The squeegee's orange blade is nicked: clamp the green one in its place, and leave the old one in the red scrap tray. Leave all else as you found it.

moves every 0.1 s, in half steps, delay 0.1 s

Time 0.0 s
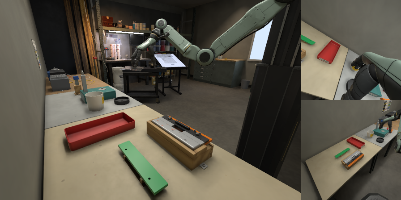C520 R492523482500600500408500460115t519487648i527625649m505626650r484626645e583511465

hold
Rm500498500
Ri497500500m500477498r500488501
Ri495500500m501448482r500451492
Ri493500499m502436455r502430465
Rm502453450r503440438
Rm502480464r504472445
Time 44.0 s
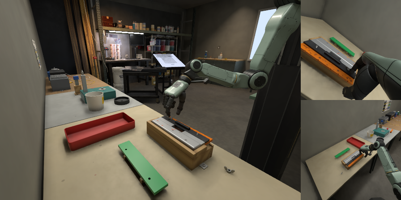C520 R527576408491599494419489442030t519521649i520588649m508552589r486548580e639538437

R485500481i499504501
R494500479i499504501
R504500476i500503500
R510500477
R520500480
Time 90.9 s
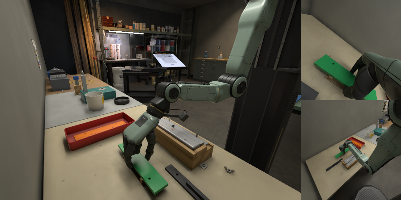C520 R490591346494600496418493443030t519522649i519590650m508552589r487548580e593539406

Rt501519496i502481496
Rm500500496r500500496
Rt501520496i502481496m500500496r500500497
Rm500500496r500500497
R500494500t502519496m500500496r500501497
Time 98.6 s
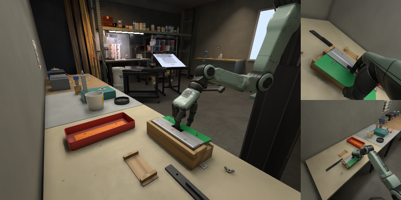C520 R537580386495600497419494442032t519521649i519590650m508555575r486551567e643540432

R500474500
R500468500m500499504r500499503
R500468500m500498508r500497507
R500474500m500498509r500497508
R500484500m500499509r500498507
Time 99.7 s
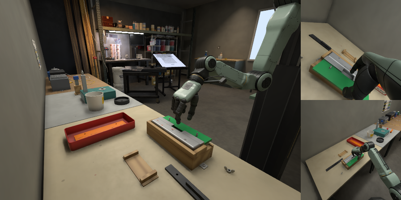C520 R537572386495600497419494442032t519521649i519592650m508552589r487548580e642539431

Rt500475501i507525501m497534552
Rt500472498i506522499m501563552
Rt500480497i503518497m502560531
Ri505509498m502542508
Rm501519500
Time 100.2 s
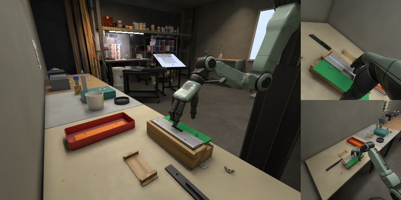C520 R537572386495600497419494442110t519489648i527622650m508613650r487548580e642539431

hold
hold
R498500486t500505502i500497501m500499500
R498500469t500509501i500494501m500495500
R497500443498500499500t500512501i500491501m500492500
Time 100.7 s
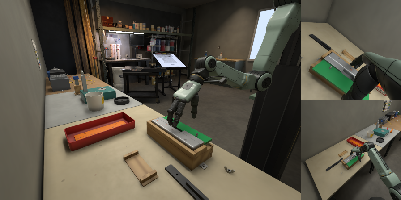C520 R537572384495600497419494442115t519489648i531623650m508625650r487548580e641539430

R495500419t500510500i500490500m500490500
R494500402t500508500i500490499m500490500
R495500396i500491500m500489500
R494500394498500501500t500502498i500491500m500489500
R494500394496500501500t500505500i500490500m500489500
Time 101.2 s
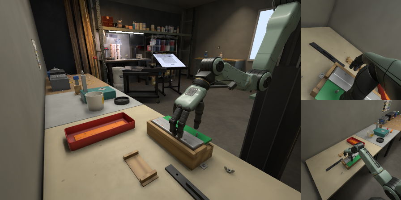C520 R535572357496600497419495442085t519503649i530606650m508607650r487548580e633536421

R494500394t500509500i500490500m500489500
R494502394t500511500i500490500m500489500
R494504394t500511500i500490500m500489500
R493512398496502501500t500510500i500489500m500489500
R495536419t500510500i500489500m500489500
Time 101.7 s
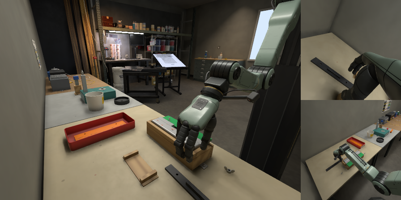C520 R534573330496600496419494442057t519516649i530591650m508592650r487548580e624529406

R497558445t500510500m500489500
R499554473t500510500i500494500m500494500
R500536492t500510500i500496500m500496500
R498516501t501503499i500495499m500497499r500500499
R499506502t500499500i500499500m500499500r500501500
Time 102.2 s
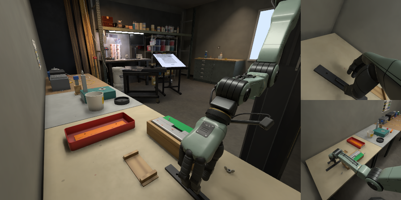C520 R533584319496600494418493443029t519531649i530579650m508579650r487548580e622526401

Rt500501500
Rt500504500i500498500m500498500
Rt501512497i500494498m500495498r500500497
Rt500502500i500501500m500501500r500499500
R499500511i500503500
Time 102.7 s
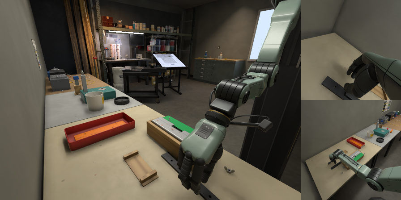C520 R533585320496600494418493443019t520538647i530575649m508576649r487549578e622526401

R497500526m500503501
R492500548500502500500
R489500565500504500500
R490500556500504500500
R494500539
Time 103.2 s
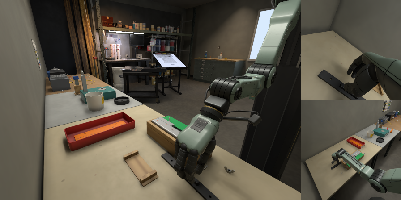C520 R531585331495600494417493444026t519534649i530579650m508579650r487548580e625530408

R496500518
hold
hold
hold
R501508502500502500500
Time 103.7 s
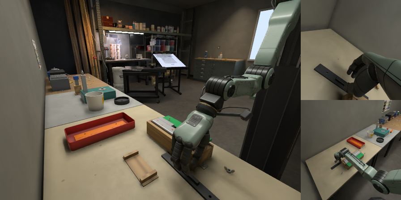C520 R531585334495600494417493445026t519534649i530579650m508579650r487548580e625530410

R501520502
R501528502
R500528500
R500524500
R500518500
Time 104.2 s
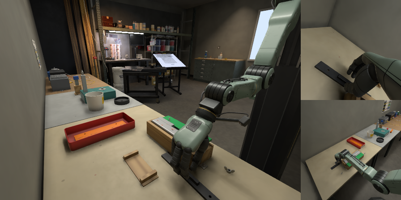C520 R531591335496600494417493445026t520534649i530579650m508579650r487548580e625530409

R500510500
hold
R500500500
hold
Rt500502500m500498500
Rt500506500i500496500m500495500
Rm500495500
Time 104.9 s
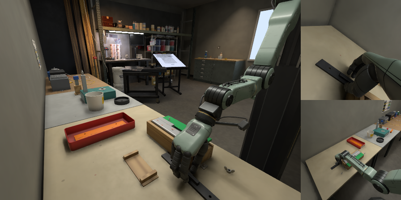C520 R531593335495600494417493445025t520534649i530579650m508578650r487548580e625530409

Rt500505500m500495500
Rt500504500i500496500m500495500
Rt500504500i500496500m500495500
Rt500499500i500496500m500495500
Ri500496500m500498500
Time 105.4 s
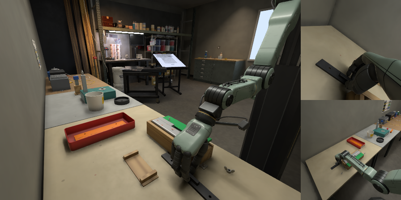C520 R531593335495600494417493445011t520541649i530572650m508570650r487548580e625530409

Ri500496501m500500499
Ri500496500
Ri500495500
Rt500504499i500497499m500498500
Rt501511497i499495498m500495499r500501498
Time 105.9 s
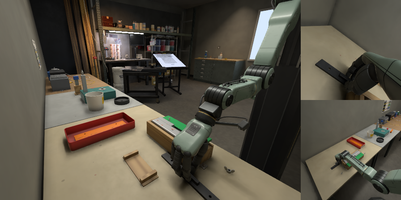C520 R531593335495600494417493445011t520539649i531568651m508570649r487548580e625530409

Rt501517495i498493497m499493497r500500496
R500498500t502518494i498491496m499493496
R500490500r500500496
R500476500m500493497r500500497
R500456500t502517495r500500497
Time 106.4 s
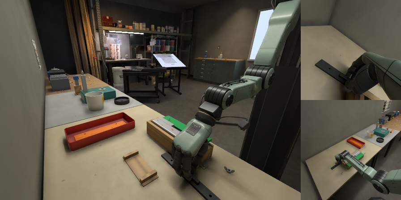C520 R531591335495600494417493445007t519541648i531567650m508568649r487548575e625531410

R500444500r500501497
R500450500
R500466500r500501497
R500482500
Rr500501497
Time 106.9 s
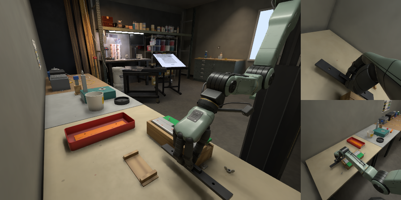C520 R531580335495600494417493445007t519541648i531567650m508568649r487550570e625531410

hold
hold
R500488500r500502499
R499476502
R498456509
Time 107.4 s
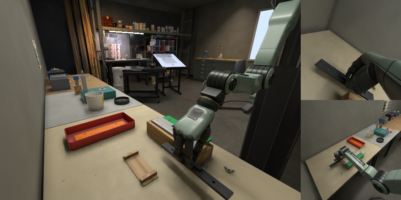C520 R531578335495600494417493445007t519541648i531567650m508568649r486551567e625530410

R498444523
R495446549
R491460575502500499500
R489480588
R488494592
